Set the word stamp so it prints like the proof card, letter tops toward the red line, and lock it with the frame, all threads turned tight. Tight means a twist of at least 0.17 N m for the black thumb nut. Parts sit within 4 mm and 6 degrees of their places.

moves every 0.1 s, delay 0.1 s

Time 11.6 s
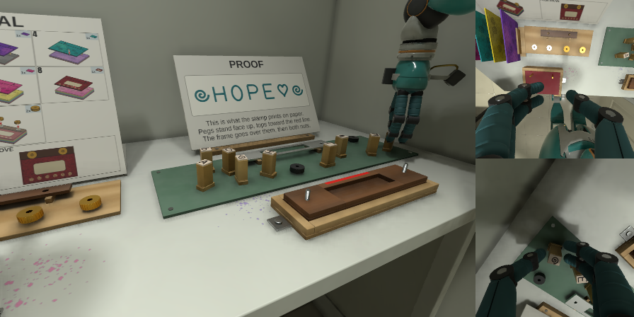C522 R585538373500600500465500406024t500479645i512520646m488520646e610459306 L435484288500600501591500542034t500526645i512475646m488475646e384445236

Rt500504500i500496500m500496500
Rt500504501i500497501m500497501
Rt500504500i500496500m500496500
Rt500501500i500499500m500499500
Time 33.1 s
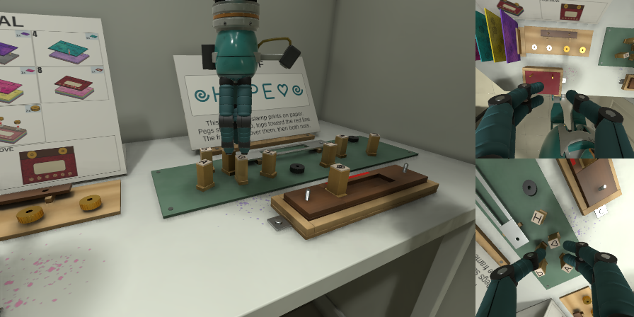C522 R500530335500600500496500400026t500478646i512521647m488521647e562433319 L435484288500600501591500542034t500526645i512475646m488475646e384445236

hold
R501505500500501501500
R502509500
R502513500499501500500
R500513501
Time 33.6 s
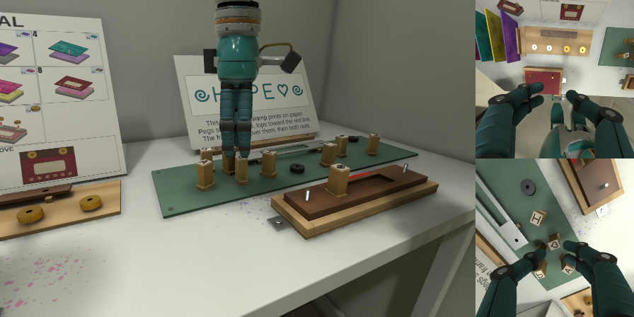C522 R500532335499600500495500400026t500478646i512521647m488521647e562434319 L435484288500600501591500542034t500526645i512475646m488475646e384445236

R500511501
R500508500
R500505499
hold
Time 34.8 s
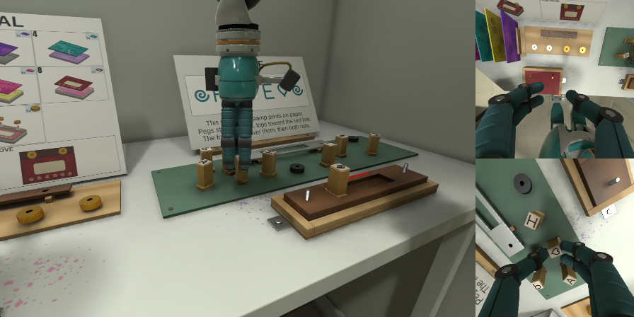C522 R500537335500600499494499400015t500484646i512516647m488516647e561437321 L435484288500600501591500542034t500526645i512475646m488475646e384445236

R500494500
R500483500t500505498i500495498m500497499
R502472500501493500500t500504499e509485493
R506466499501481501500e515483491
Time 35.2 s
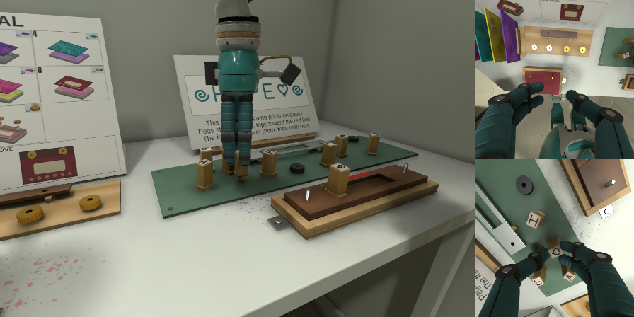C522 R500533335500600499494499400012t500485645i512516647m488513646e562435320 L435484288500600501591500542034t500526645i512475646m488475646e384445236

R510468496501468501500e523489492
R516477495501457501500e530496493
R521487494501451501500e531502494
R523492493501449501500e533504493
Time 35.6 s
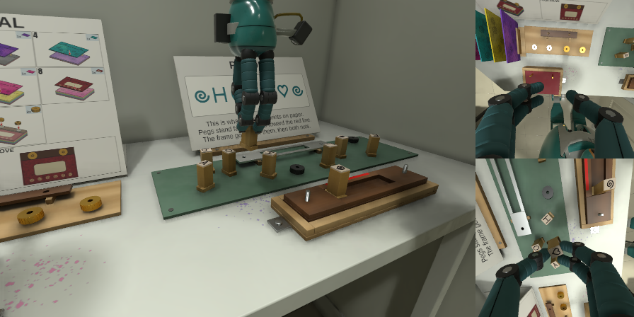C522 R505521334498600501538502407011t500485645i512516647m488511645e572431316 L435484288500600501591500542034t500526645i512475646m488475646e384445236

R525496493501449502500e533506492
R525498493500449502500
R525499493499448502500
R525500492499448501500
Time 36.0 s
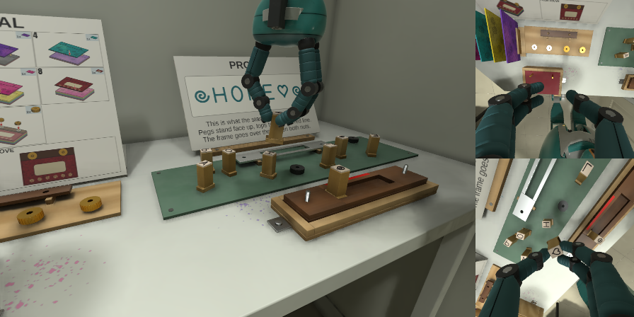C522 R515519331494600499591505460011t500485645i512516647m488511645e586433313 L435484288500600501591500542034t500526645i512475646m488475646e384445236

R525501493499449502500e524507490
R525501493499449502500
R524501493498449501500
R524503493498448500500
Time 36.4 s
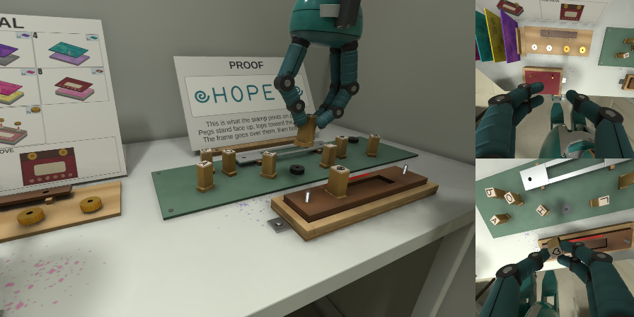C522 R526519328493600493593509535011t500485645i512516647m488511645e597437309 L435484288500600501591500542034t500526645i512475646m488475646e384445235

R523506493498448501500
R522509493497448501500e509504495
R519512495497452500500e503501498
R513514496498458499500
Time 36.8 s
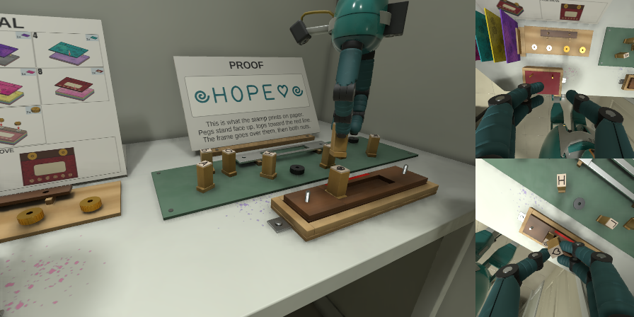C522 R536521324499599487542512590011t500485645i512516647m488511645e603440306 L435485288500600501591500542034t500526645i512475646m488475646e384445236

R508517497499469499500
R504518499499484499500
R501514500500495500500
R500506500
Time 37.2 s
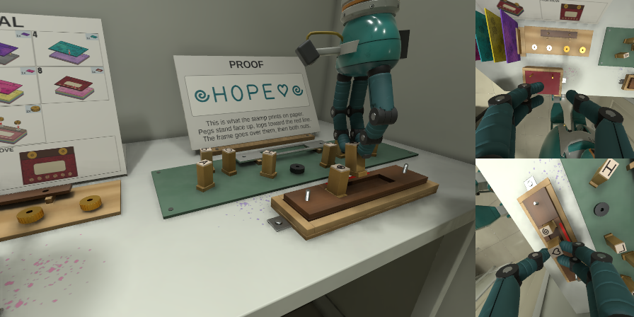C522 R541528323507599486498514599011t500485645i512516647m488511645e602442308 L435484288500600501591500542034t500526645i512475646m488475646e384445236

hold
R500500500500500500500
hold
R498501499
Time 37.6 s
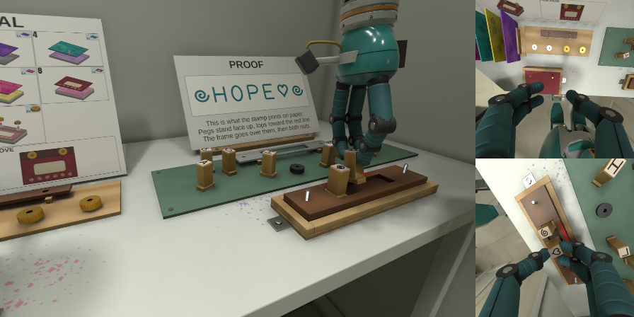C522 R541529323506599487497513599011t500485645i512516647m488511645e602442308 L435484288500600501591500542034t500526645i512475646m488475646e384445236

R493504497499500501500
R492506496499500502500
R496506498
R499504500
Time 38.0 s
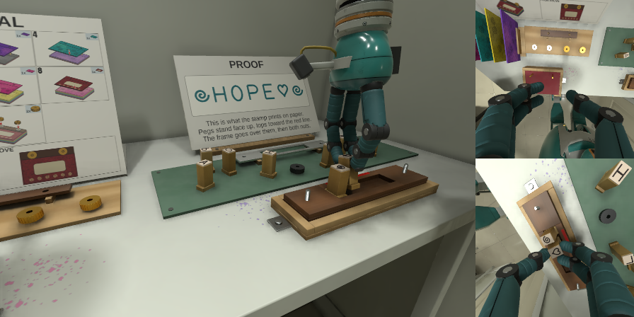C522 R538531322505599486497514599011t500485645i512516647m488511645e600443309 L435484288500600501591500542034t500526645i512475646m488475646e384445236

R499502501
R499501500502500501500
R500501498505500503500
R501502497508500504500
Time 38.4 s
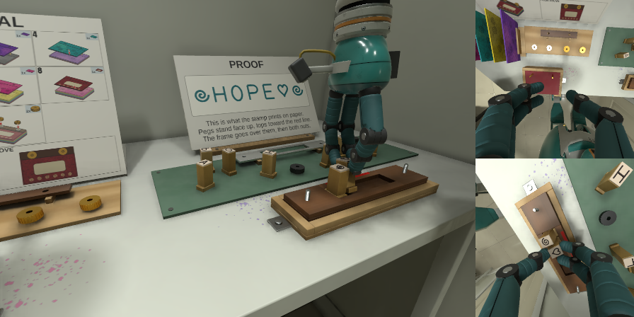C522 R538532322504599488497512599011t500485645i512516647m488511645e600443309 L435484288500600501591500542034t500526645i512475646m488475646e384445236

R502502495510500504500
R502503495510500504500
R501503496507500504500
R501502497504500502500
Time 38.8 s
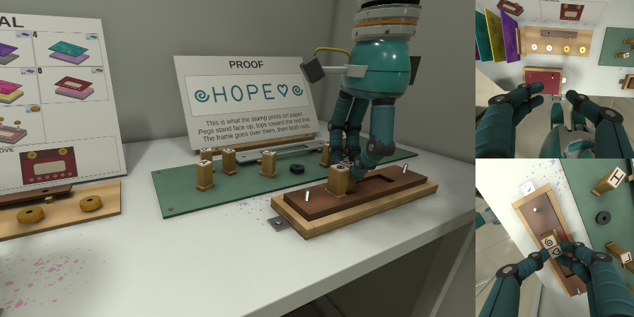C522 R538533320497600502496498600011t500485645i512516647m488511645e606444305 L435484288500600501591500542034t500526645i512475646m488475646e384445236

hold
hold
Rt500502499
R500499500t500501500i500498500
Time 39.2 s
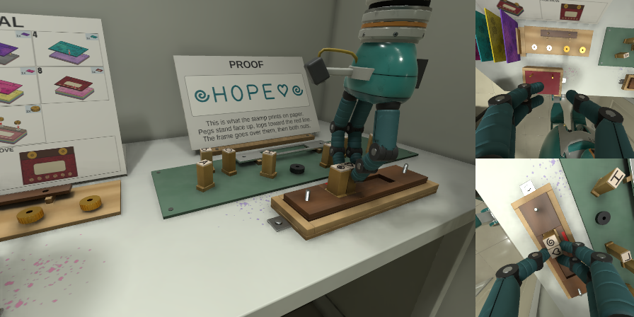C522 R539534320496600504496496600011t500485645i512516647m488511645e607444304 L435484288500600501591500542034t500526645i512475646m488475646e384445236

Rt500499500i500501500m500501500
R500497501t500498500i500502500m500503500
R503489505t500497500i500504500m500504500
R508482511500501500500t500496500i500505500m500505500
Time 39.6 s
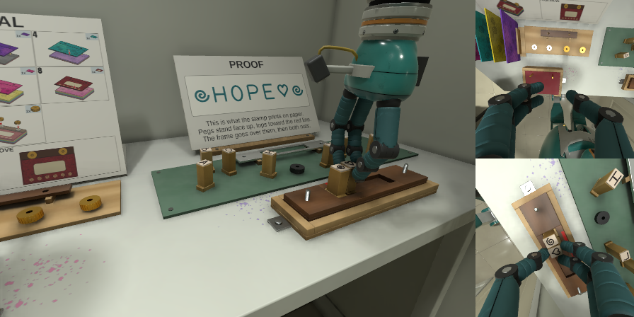C522 R539532320496600504496496600014t500483645i512517647m488512645e608444304 L435484288500600501591500542034t500526645i512475646m488475646e384445236

R519482526499509500500t500493500i500506500m500508501
R530487541499517499500i500504500m500508501
R536493549498521499500
R538498551498522499500m500504501e501500499
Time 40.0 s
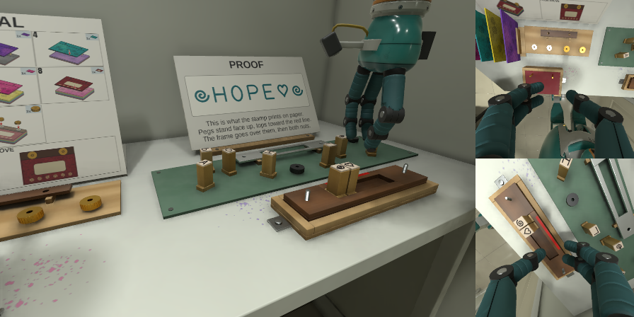C522 R548526334497600503513497599028t500477645i512523647m488520646e612444300 L435484288500600501591500542034t500526645i512475646m488475646e384445236

R539500551499522499500e497499503
R538500551499522499500e493500507
R534503545499520499500
R528505538499517499500
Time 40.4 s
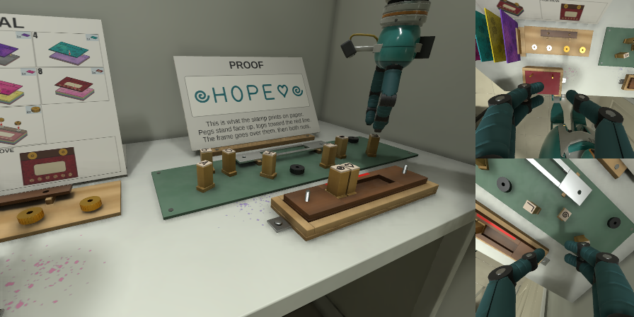C522 R565526356499600500545500589030t500476645i512523647m488523647e611444301 L435485288500600501591500542034t500526645i512475646m488475646e384445236

R520508526500512500500
R511510515500506500500
R505507507
R501502502501501500500
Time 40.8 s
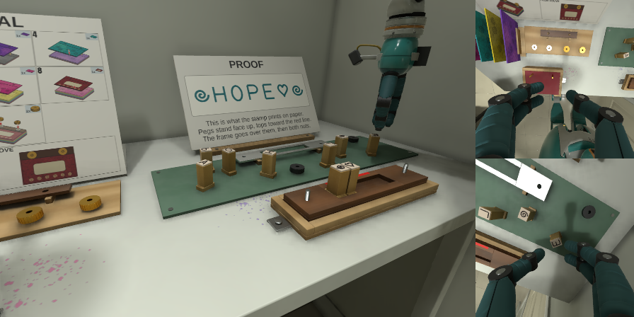C522 R572529366499600499558501582030t500476645i512523647m488523647e607446305 L435484288500600501591500542034t500526645i512475646m488475646e384445236

R500500500
hold
R500501500
R500506500500499499500
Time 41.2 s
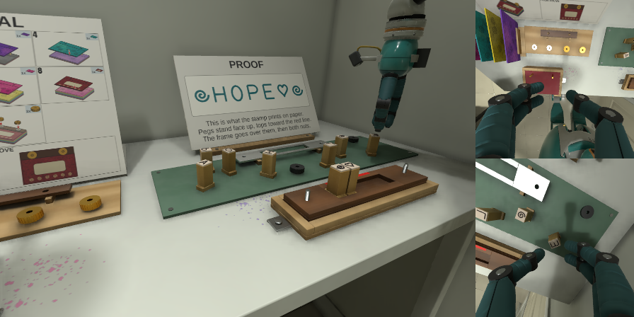C522 R572530367499600500558501581030t500476645i512523647m488523647e607446305 L435484288500600501591500542034t500526645i512475646m488475646e384445236

R499511500
R499514500500499499500
R500516500
R500514500
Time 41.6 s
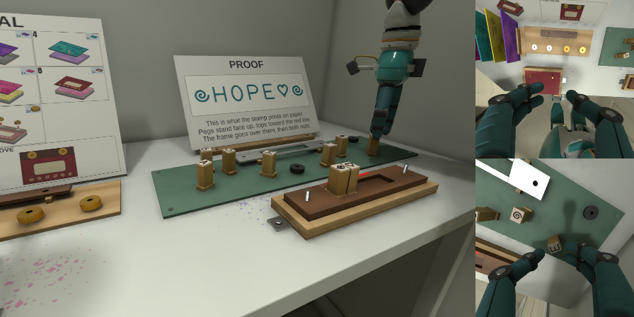C522 R572534367500600500557500582030t500476645i512523647m488523647e606447306 L435484288500600501591500542034t500526645i512475646m488475646e384445236

R500510500
hold
hold
R500500500
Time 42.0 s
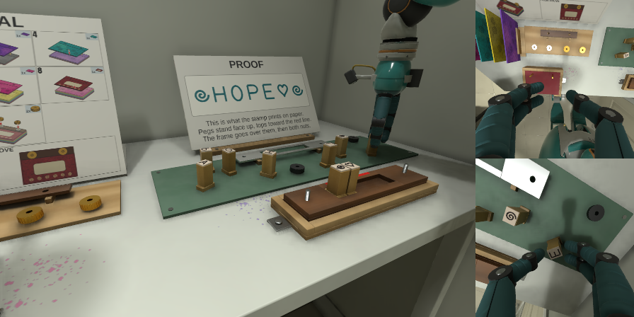C522 R572538367500600500557500582030t500476645i512523647m488523647e605448307 L435484288500600501591500542034t500526645i512475646m488475646e384445236

hold
Rt500504500i500495500m500496500
Rt500510500i500494500m500495500
Rm500495500
Rt500505500i500494500m500495500
Rt500503500i500494500m500495500
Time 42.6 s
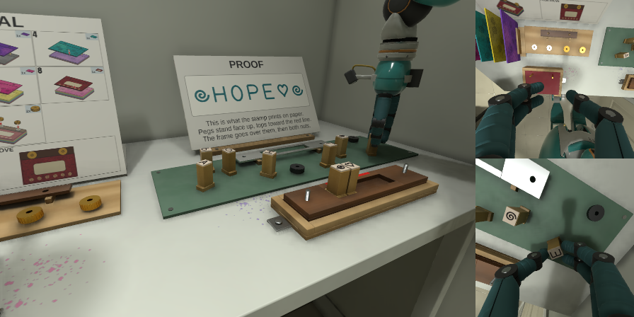C522 R572538367500600500557500582017t500484645i512518647m488518647e605448307 L435484288500600501591500542034t500526645i512475646m488475646e384445236

Rt500501500i500498500m500499500
Rt500505498i500497498m500498499
hold
R500498499t500506498i500496498m500497499
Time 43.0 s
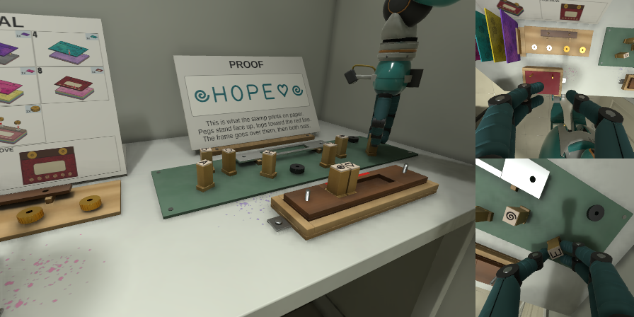C522 R572538367500600500557500582013t500485645i512516647m488515646e605448307 L435484288500600501591500542034t500526645i512475646m488475646e384445236

R497489495i500495499
R491480487500498500500
R479480470498490501500i500494498
R468486454495481501500t500503499i500493498e508492490
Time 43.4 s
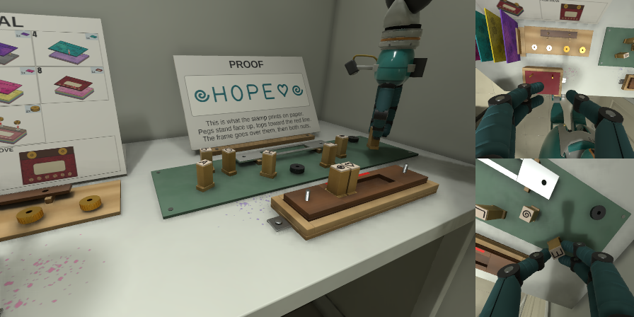C522 R569532362500600500555500584011t500487645i512517647m488513646e607447305 L435484288500600501591500542034t500526645i512475646m488475646e384445236

R462493446494473500500e502492495
R461498444493469499500
R464501447492470498500
R468501454493473499500
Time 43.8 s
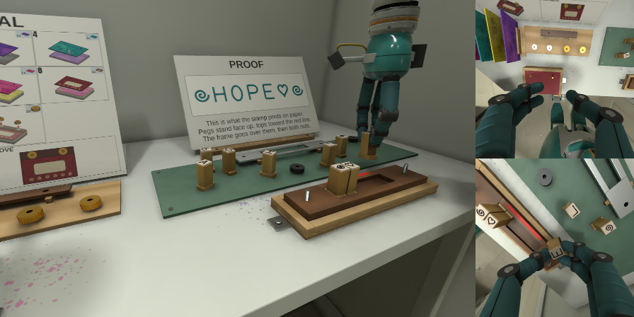C522 R553529338502600492517508598011t500487645i512517647m488513646e609444303 L435484288500600501591500542034t500526645i512475646m488475646e384445236

R477503466495483499500
R485504478498493500500
R493503489
hold
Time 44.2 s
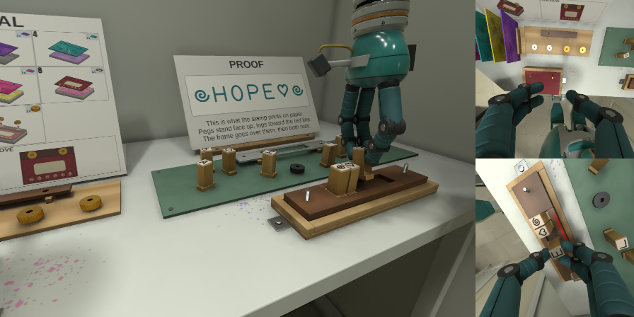C522 R545531325506599488496512599011t500487645i512517647m488513646e605443306 L435484288500600501591500542034t500526645i512475646m488475646e384445236

R500500500499500500500
hold
R499500500
R495502497
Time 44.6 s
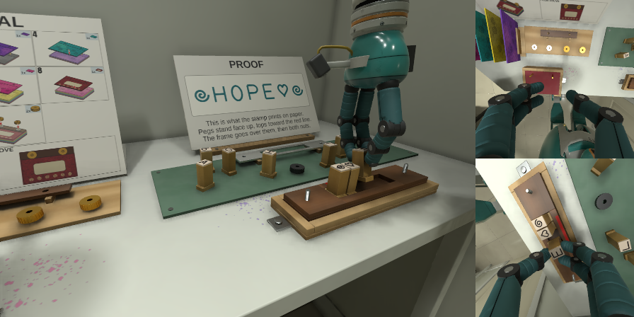C522 R544531325506599487496513599011t500487645i512517647m488513646e605443306 L435484288500600501591500542034t500526645i512475646m488475646e384445236

R491504495
R493505496
R497505499
R499503500501501501500e498497500
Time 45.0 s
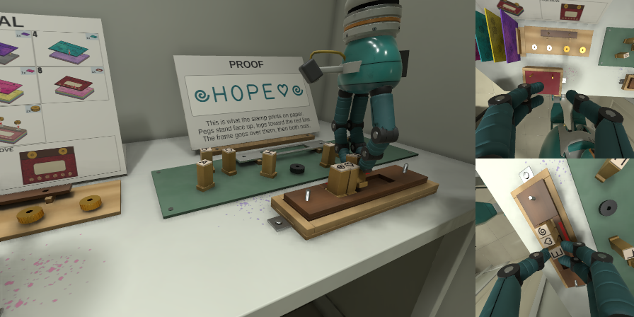C522 R542532323506599487496513599011t500487645i512517647m488513646e603444308 L435484288500600501591500542034t500526645i512475646m488475646e384445236

R499502501
R500501499504500502500
R501501498507500503500
R501502496509500504500
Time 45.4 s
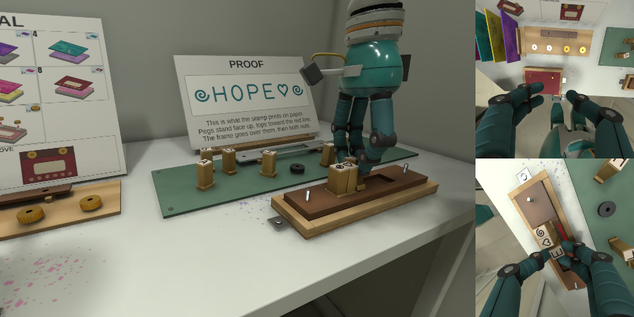C522 R542533323504600491496509600011t500487645i512517647m488513646e603443307 L435484288500600501591500542034t500526645i512475646m488475646e384445236

R501503495510500505500
R501503496508500504500
R501502497505500502500
R501501498503500501500
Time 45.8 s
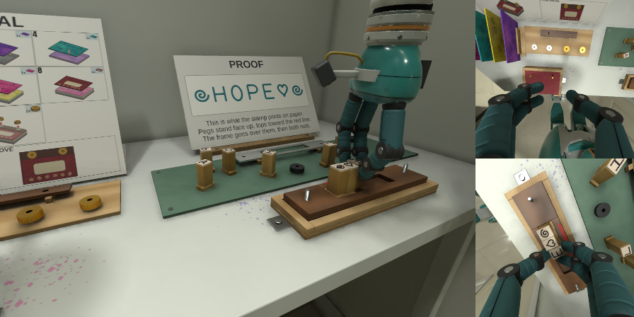C522 R542534322498600504496496600011t500487645i512517647m488513646e608444303 L435484288500600501591500542034t500526645i512475646m488475646e384445236

hold
hold
hold
Rt500502500i500497499
Rt500501500i500499500
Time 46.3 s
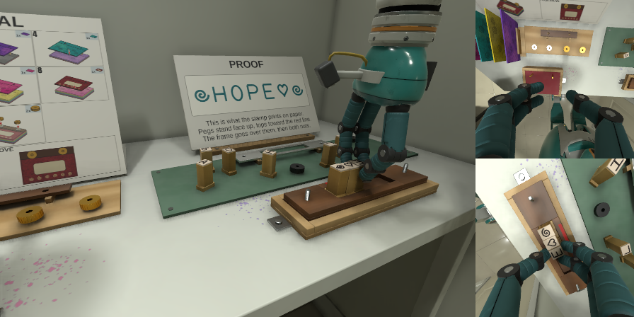C522 R542534321497600505496494600011t500487645i512517647m488513646e610444302 L435484288500600501591500542034t500526645i512475646m488475646e384445236

R500499500t500499500i500502500m500502500
R499497500t500497500i500503500m500503500
R497489501t500496499i500504499m500505500
R493481503500501500500t500491500i500507500m500508501
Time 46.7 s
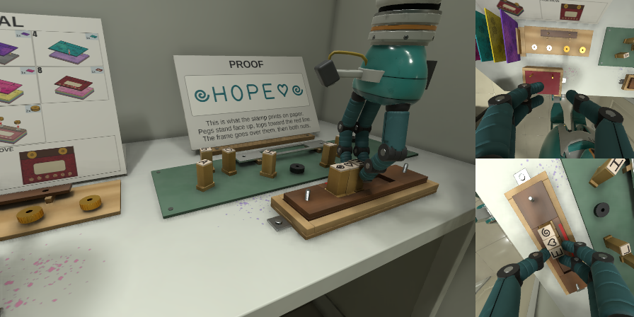C522 R542534321497600505496495600014t500485646i512519647m488514646e610444302 L435484288500600501591500542034t500526645i512475646m488475646e384445236

R478477510499509500500i500504500
R461478517498518500500i500502500m500505501
R450487522498523499500m500503500e450487531
R446495523498526499500e441491531
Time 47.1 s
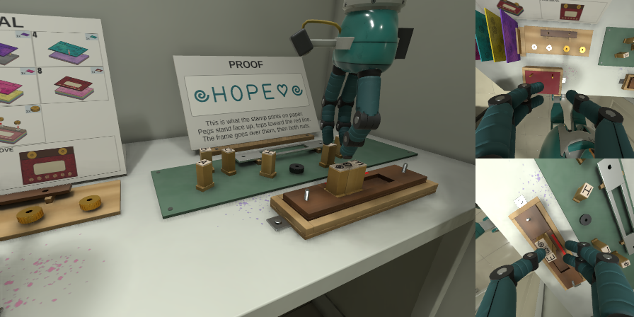C522 R533525326498600504510496599028t500477646i512524647m488521646e602441307 L435484288500600501591500542034t500526645i512475646m488475646e384445236

R444499523499527500500e440494526
R445500523499526501500m500501500
R445500524499526501500
R447502523499525501500
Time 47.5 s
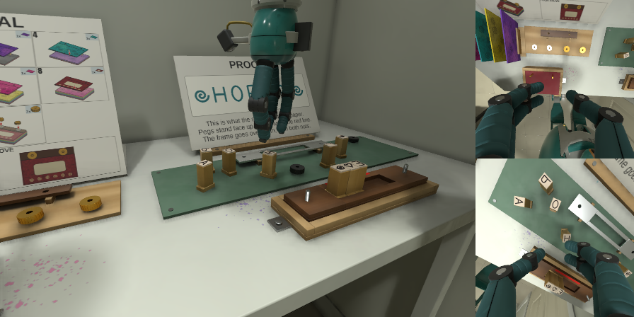C522 R509524335500600502547499588030t500476646i512523647m488522646e577438319 L435484288500600501591500542034t500526645i512475646m488475646e384445236

R453506519499523501500
R463510515499519501500
R477513510500513501500
R489513506500507501500
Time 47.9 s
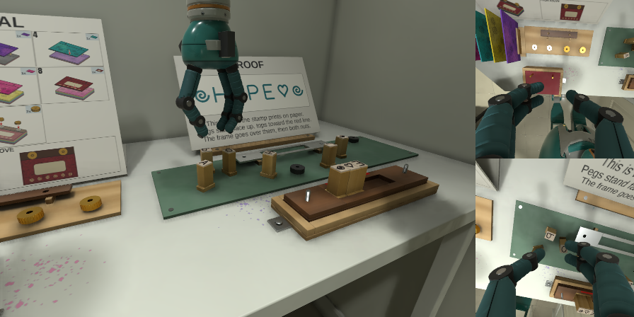C522 R488527344500600499574501567030t500476646i512523647m488523646e555443323 L435484288500600501591500542034t500526645i512475646m488475646e384445236

R496508503
hold
R500500500501500500500
hold
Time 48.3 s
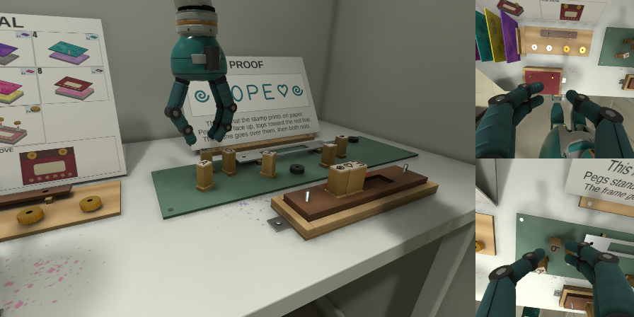C522 R485530345499600498579502562030t500476646i512523647m488523646e552446323 L435484288500600501591500542034t500526645i512475646m488475646e384445236

hold
R500505501
R500511501e496501500
R499515501e494505501
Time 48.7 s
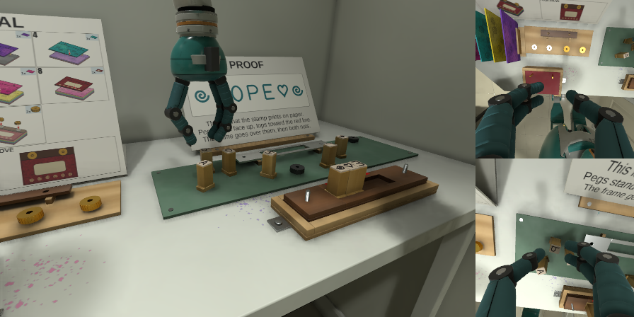C522 R485531345499600499579501562030t500476646i512523647m488523646e552446323 L435484288500600501591500542034t500526645i512475646m488475646e384445236

R499514501
R500513500
R500510500
R500505500
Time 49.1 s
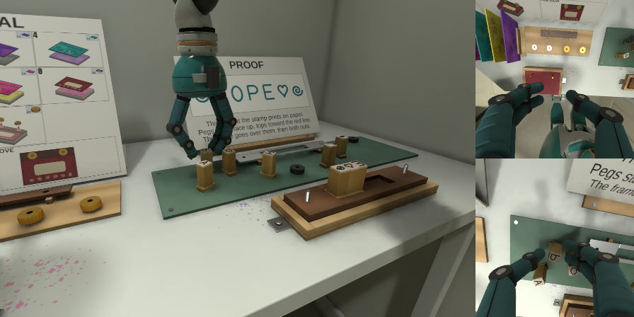C522 R485537345500600499579501562030t500476646i512523647m488523646e550449324 L435484288500600501591500542034t500526645i512475646m488475646e384445236

R500501500
hold
hold
Rt500505500i500494500m500492500
Rm500490500
